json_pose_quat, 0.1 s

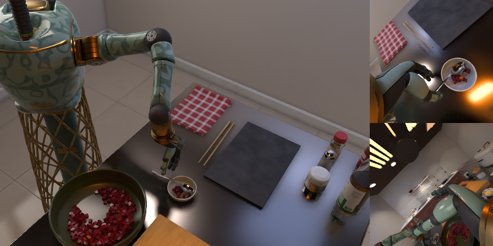R 347 -95 382, -14 98 12, 99 13 6, 81, tips 13 -10 103, 18 89 104, 3 90 105. L 390 363 60, 42 -26 -87, 65 -58 49, 38, tips 12 -16 104, 17 -67 106, 3 -67 105. Camera 1052 253 891, -70 16 -69, 19 98 4
{"right": {"position": [0.347, -0.095, 0.382], "rotation": [0.549, -0.419, -0.515, -0.508], "gripper": 0.081, "thumb": [0.013, -0.010, 0.103], "index": [0.018, 0.089, 0.104], "middle": [0.003, 0.090, 0.105]}, "left": {"position": [0.390, 0.363, 0.060], "rotation": [0.214, 0.878, 0.404, 0.142], "gripper": 0.038, "thumb": [0.012, -0.016, 0.104], "index": [0.017, -0.067, 0.106], "middle": [0.003, -0.067, 0.105]}}

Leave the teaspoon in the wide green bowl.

{"right": {"rotation": [0.549, -0.419, -0.514, -0.508]}, "left": {"position": [0.382, 0.359, 0.062], "rotation": [0.305, 0.838, 0.422, 0.163], "gripper": 0.023, "thumb": [0.012, -0.022, 0.104], "index": [0.017, -0.058, 0.106], "middle": [0.003, -0.058, 0.105]}}
